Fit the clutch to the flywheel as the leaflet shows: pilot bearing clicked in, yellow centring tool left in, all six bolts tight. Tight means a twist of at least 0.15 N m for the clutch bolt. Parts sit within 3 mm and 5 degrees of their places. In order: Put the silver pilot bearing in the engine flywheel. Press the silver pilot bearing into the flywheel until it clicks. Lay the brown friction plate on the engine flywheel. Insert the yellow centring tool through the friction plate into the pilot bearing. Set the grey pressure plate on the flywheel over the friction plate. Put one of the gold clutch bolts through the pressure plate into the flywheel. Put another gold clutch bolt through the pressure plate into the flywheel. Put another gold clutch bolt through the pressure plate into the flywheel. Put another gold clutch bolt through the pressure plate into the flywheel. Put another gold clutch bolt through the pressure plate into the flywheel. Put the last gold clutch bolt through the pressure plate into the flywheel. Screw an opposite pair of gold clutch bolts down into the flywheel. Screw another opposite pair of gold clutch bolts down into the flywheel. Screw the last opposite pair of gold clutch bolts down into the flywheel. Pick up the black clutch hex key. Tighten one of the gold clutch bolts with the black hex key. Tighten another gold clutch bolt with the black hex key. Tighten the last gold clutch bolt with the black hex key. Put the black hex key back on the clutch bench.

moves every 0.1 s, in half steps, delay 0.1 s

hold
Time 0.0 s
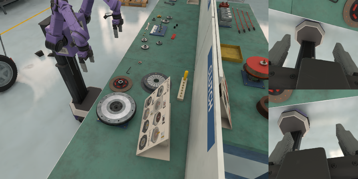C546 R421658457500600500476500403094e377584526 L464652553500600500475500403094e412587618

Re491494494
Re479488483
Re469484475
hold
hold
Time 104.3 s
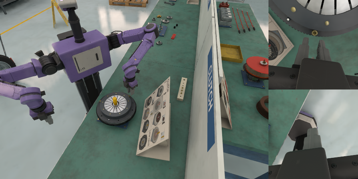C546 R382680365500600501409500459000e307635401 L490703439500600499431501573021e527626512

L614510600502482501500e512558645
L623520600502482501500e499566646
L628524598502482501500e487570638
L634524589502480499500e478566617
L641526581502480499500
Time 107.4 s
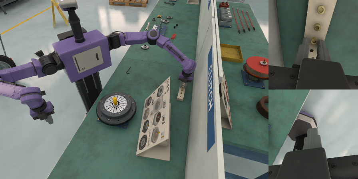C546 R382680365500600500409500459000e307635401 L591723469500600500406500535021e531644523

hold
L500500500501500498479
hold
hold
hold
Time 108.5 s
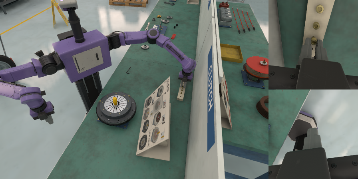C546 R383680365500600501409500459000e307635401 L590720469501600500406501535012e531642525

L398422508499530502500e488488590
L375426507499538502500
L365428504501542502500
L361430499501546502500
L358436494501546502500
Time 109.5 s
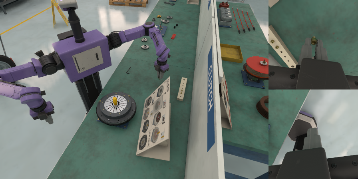C546 R382680365500600501409500459000e307635401 L540694466501600500440501580012e526639549

L372500417501556502500
L387502396499556502500
L397500382499556502500
L408502373499554502500e495458353
L414502366499554502500e486476348
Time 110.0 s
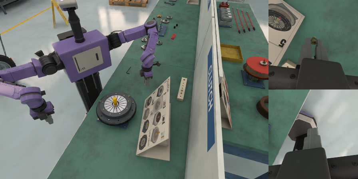C546 R382680365500600500409500459000e307635401 L515694448501600501477499597012e529630530

L421506362498552501500
L426508360497550503500
L432512361497548503500
L440514372498544501500e453520376
L454516399498534501500
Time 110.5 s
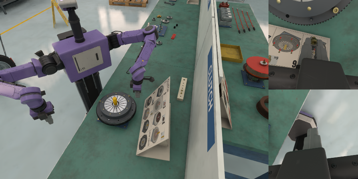C546 R382680365500600500409500459000e307635401 L500695420500600501514499599012e524626498

L468514430498522501500
L484510462498512501500
hold
L497502495
hold
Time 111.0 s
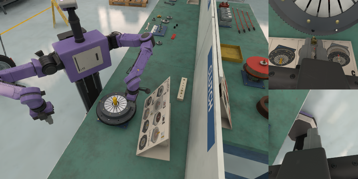C546 R382680365500600500409500459000e307635401 L494697405500600501530499595012e518629484

hold
hold
L500510500
L500522500
L500538500
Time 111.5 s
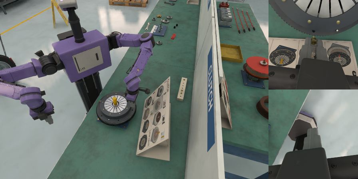C546 R382680365500600501409500459000e307635401 L493698405500600500530500595012e518630484

L501550498498500499500
L501550498
L500544500e505526497
L500530500
L499520502
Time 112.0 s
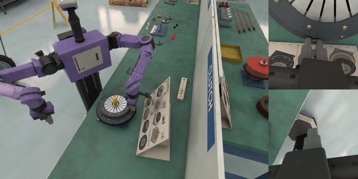C546 R382680365500600501409500459000e307635401 L494707405500600500530500595012e518634483

hold
hold
hold
L500502500500500500510
L500502500500500500509
hold
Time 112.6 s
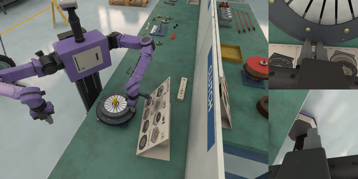C546 R382680365500600500409500459000e307635401 L494709405500600500530500595018e519635483

hold
L500494500
L500484500
L504468509500498500500
L507452527500494500500
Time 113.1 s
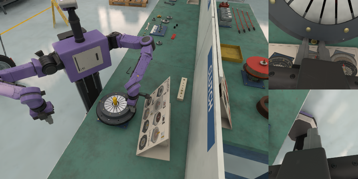C546 R382680365500600501409500459000e307635401 L494708405500600500530500595021e518635483

L515450556500484500500
L525462593500474500500e539470588
L535480623500464500500e547480616
L542496641502458501500e547492632
L547506647501454502500e539502643
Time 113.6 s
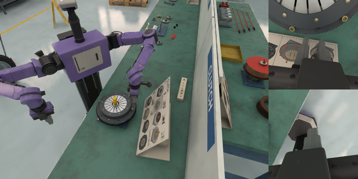C546 R382680365500600501409500459000e307635401 L499700424501600499511501599021e526629502

L552514649502452501500e531516651
L558520644502452501500
L565522642502450501500
L576524633502448501500
L589524622502444501500
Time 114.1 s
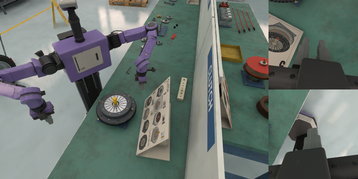C546 R382680365500600501409500459000e307635401 L509703451500600499480502598021e530632529

L606526602504442501500
L622526575504442501500
L638528549504444501500
L649526525502444501500
L655526506502446499500
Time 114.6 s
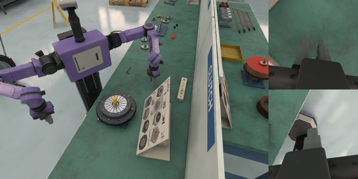C546 R382680365500600500409500459000e307635401 L533708469499600499442500582021e525644552

L657524492501448498500e518488453
L658522481501450498500e522482431
L655522475501452498500
L653520468501454498500
L648518464499456498500
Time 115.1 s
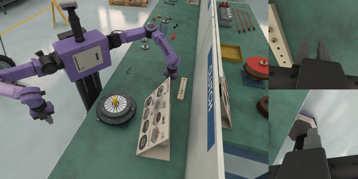C546 R382680365500600500409500459000e307635401 L565713467498600500417499555021e528641543

L629514467499462496500
L598510472499472496500
L562506481499482496500
L532502489
hold
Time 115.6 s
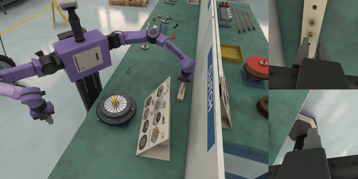C546 R383680365500600500409500459000e307635401 L587716462499600500406499535021e531640521

hold
hold
hold
L502510501
L504518501
L503532503
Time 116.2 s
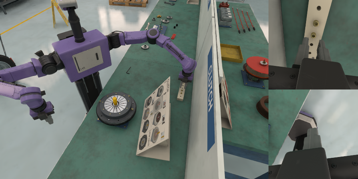C546 R382680365500600500409500459000e307635401 L588716462500600500406500535021e531641520

L503538503
L502536501
L500526500
L500514500
hold
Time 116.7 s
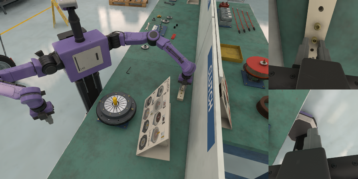C546 R382680365500600500409500459000e307635401 L589723462500600500406500535021e531643518

hold
hold
L500500500500500500479
hold
hold
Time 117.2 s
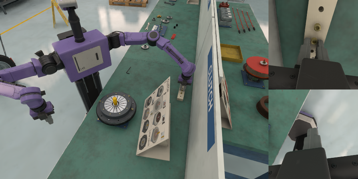C546 R382680365500600500409500459000e307635401 L589724462500600500406500535012e531643518

hold
L500498500
L500490500
L496476501
L479460506500506500500
L456446514500516500500e500476558
L420448524501530502500e494482590
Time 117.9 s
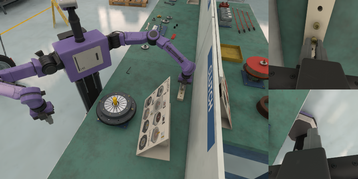C546 R383680365500600501409500459000e307635401 L588721462500600500406501535012e531642520

L388456534501540502500
L362466537501550502500
L350472535499556502500
L343476529501560502500
L343476523501562502500
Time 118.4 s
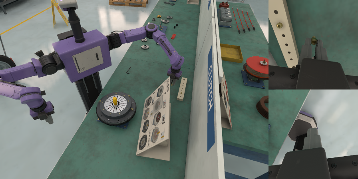C546 R382680365500600501409500459000e307635401 L565712468501600499420501560012e528640542

L342474512502566501500
L344472498502570501500
L348472477502574501500
L357470454501576502500
L369470428501578502500e522450419
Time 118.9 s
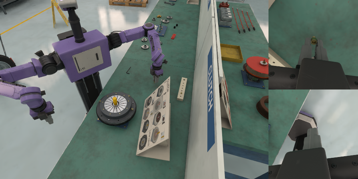C546 R382680365500600500409500459000e307635401 L533706469501600500457501590012e525643552

L379470408501580502500e522442388
L385470394499580502500e516440367
L392470383499578502500e505444354
L399472377499578502500e494454348
L402476371499578502500
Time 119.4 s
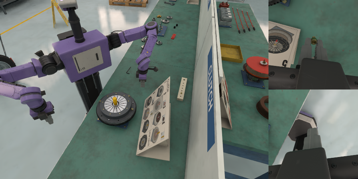C546 R382680365500600500409500459000e307635401 L508700450501600501513499599012e529632529

L405484368497578503500
L408490365497576503500
L411494363498574501500e451510354
L413498362498574501500e440522357
L418500359498574501500e430534363
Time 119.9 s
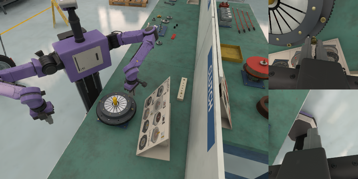C546 R382680365500600500409500459000e307635401 L490696422500600501563499578012e523627497

L421500358498574501500e419536372
L425502364498570501500e410538382
L433506374498564501500e406542395
L448510401498550501500e419536422
L464510431498534501500e439530447
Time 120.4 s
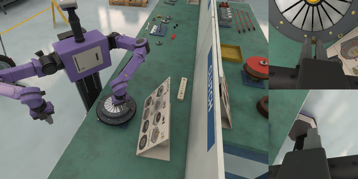C546 R382680365500600500409500459000e307635401 L474696391500600501595499533012e503635466

L480508463
L492504485498508501500
L497502495
hold
hold
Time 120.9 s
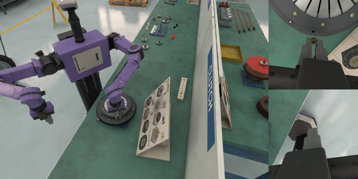C546 R382680365500600500409500459000e307635401 L470698384500600500598500522012e499638463

hold
hold
L500508500
L500520500
L499538498
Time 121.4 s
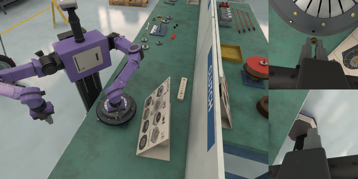C546 R382680365500600501409500459000e307635401 L470698384500600500598500522012e499638463

L499548498
L499548498
L500542500
L500530500
L500518500
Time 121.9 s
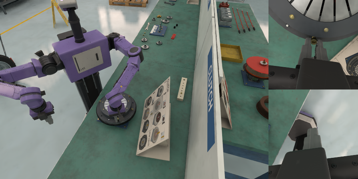C546 R382680365500600501409500459000e307635401 L470707384500600500598500522012e499642462

L500510500
L500504500
hold
hold
L500500500501500498510
L500500500501500498509
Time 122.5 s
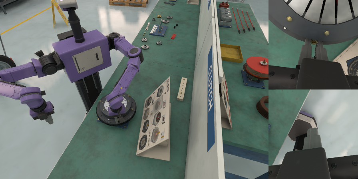C546 R382680365500600500409500459000e307635401 L470709384500600500598500522012e498643462

hold
hold
L500494500
L500484500e505502506
L505468510500496500500e514490510
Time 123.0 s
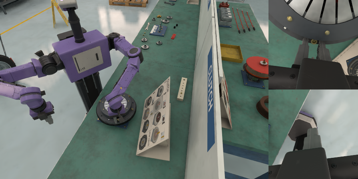C546 R382680365500600500409500459000e307635401 L470708383500600500598499522021e498643462

L516452525500488500500
L534446554500474500500
L554452585500458500500
L571466613499444502500
L581476628499436502500e594454615
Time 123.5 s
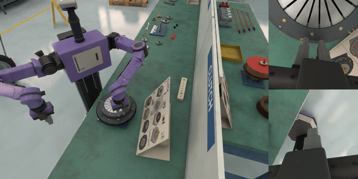C546 R382680365500600501409500459000e307635401 L476700393501600500593499538021e506637468

L586484634502432501500e586466625
L590486635502428501500e575470635
L592486633502428501500e563478639
L593486631502428501500e552484644
L595490630504428501500e541494645
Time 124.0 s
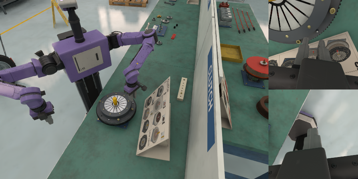C546 R382680365500600501409500459000e307635401 L494696421501600499563501577021e523629495

L598492629504426501500e530504648
L602494628504424501500e519516649
L603498626502424501500e508530650
L606500623502424501500e498542643
L609500617502424501500
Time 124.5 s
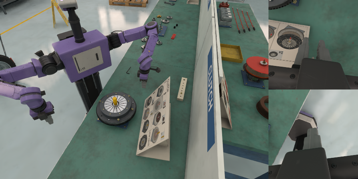C546 R382680365500600501409500459000e307635401 L514694448500600499514501599021e529630527

L615506613502424501500
L617514605502424501500
L620530589502428499500
L625546564502432499500
L631558530502438499500
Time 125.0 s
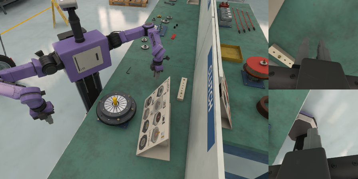C546 R382680365500600501409500459000e307635401 L538697470500600499461501592021e525642552

L635562494502446501500
L638560463502452499500
L640554443501456498500e532470384
L635550431501460496500
L630544426499464498500
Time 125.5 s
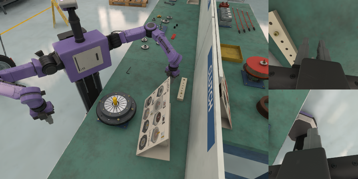C546 R382680365500600500409500459000e307635401 L566709467499600501430499572021e528639542

L610538430499472498500
L585528444497478495500
L553518461497486495500
L529506479
L513502491499498498500
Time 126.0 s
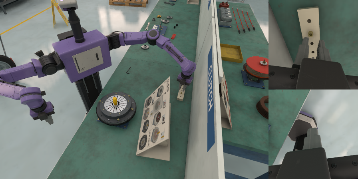C546 R383680365500600500409500459000e307635401 L586716455499600500418499558021e531641515

L505500497
hold
hold
hold
hold
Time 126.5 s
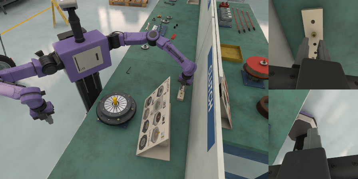C546 R382680365500600501409500459000e307635401 L586716455500600500418500558021e531641514

L500508500
L500518500
L500532500
L500538500
L499536502
L499526502
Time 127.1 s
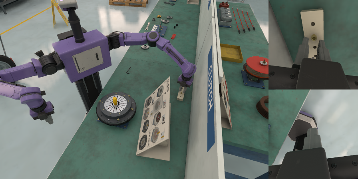C546 R382680365500600500409500459000e307635401 L586720454500600500418500558021e531642513

hold
hold
hold
hold
L500500500500500500479
hold
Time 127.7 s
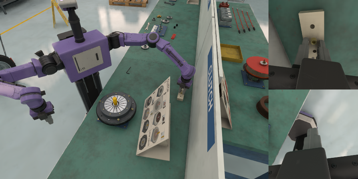C546 R382680365500600500409500459000e307635401 L586724455500600500418500558021e531644513

hold
hold
L500494500
L498484499
L490464505500502500500
L472444517500510500500e503474553
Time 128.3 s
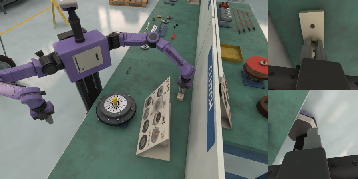C546 R382680365500600501409500459000e307635401 L586723455500600500418500558012e531643513

L447430532500520500500e501468588
L416426551499534502500e497472618
L390426562499544502500e490488633
L373430563501552502500
L365430554501556502500
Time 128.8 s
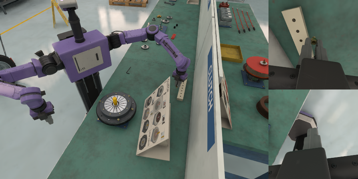C546 R382680365500600501409500459000e307635401 L574709461501600499429501570012e530638532

L363430541501562502500
L360434517502568501500
L359444490502576501500
L356456464504582501500
L356466443503586503500
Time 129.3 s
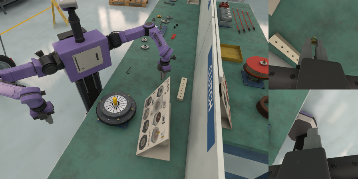C546 R382680365500600501409500459000e307635401 L545695468501600499467501595012e526640550

L358472429501588502500
L358476421499588502500e511450412
L360478417499588502500e508450400
L359478413499588502500e503452384
L362478410499588502500e493454373
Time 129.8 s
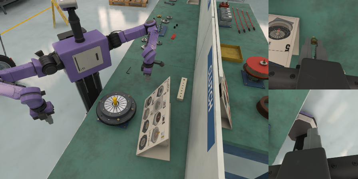C546 R382680365500600500409500459000e307635401 L516689453501600500529500596012e528631536

L362478408499588502500e484460368
L363478406499588502500e475468364
L365478406499588502500e465478363
L366480402499588502500e455486362
L366484402499588504500e445500361
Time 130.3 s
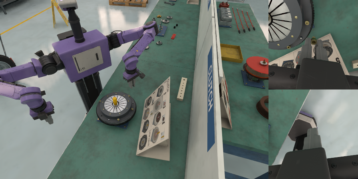C546 R382680365500600500409500459000e307635401 L489684433501600501580499560012e525622508

L367490399499588504500
L367496399499588504500
L371508400498586501500
L375524401498582501500e411546382
L385546408498576501500e412566393
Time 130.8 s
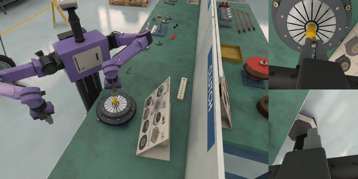C546 R382680365500600500409500459000e307635401 L462682412500600501600500500012e511623479

L396568415497568503500
L416574432498556501500
L439566451498540501500
L462544472498524501500
L481524486498512501500
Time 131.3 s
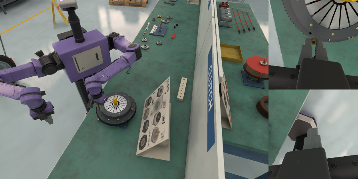C546 R382680365500600500409500459000e307635401 L443694395501600501590500456012e495636460

hold
hold
hold
L498510499
L499522502
